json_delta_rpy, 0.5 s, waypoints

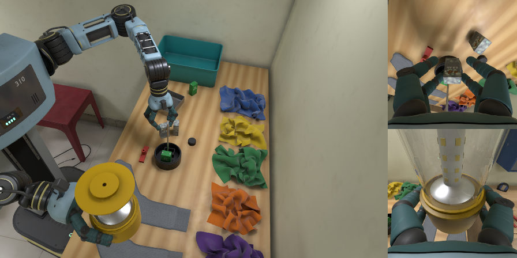R 583 -179 277, 93 25 -26, 26 -96 0, 97, tips 18 -56 131, 19 58 131, -19 57 132, -19 -56 132. L 488 241 117, 13 -11 -98, 68 73 1, 49, tips 19 32 131, 19 -33 131, -19 -23 130, -19 23 130. Base. Camera 796 -346 847, -19 63 -75, 92 38 8

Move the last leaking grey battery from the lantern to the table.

{"right": {"position": {"x": -0.2, "y": 0.1, "z": 0.7}, "grip": 0.74, "thumb": {"thumb_x": -0.3, "thumb_y": 35.0, "thumb_z": 0.0}, "index": {"index_x": 1.0, "index_y": -47.0, "index_z": -2.0}, "middle": {"middle_x": 1.0, "middle_y": -42.1, "middle_z": -2.0}, "ring": {"ring_x": 1.0, "ring_y": 41.9, "ring_z": -2.0}}, "left": {"position": {"x": -26.7, "y": 39.9, "z": -39.3}, "rotation": {"roll": -0.7, "pitch": 0.1, "yaw": 57.9}, "thumb": {"thumb_x": 0.0, "thumb_y": -0.1, "thumb_z": 0.0}, "index": {"index_x": 0.0, "index_y": -0.2, "index_z": 0.0}, "middle": {"middle_x": 0.0, "middle_y": 16.5, "middle_z": -5.1}, "ring": {"ring_x": 0.0, "ring_y": -16.5, "ring_z": -5.1}}, "base": {"forward": 0.1, "left": 0.0, "turn_left": 0.0}}
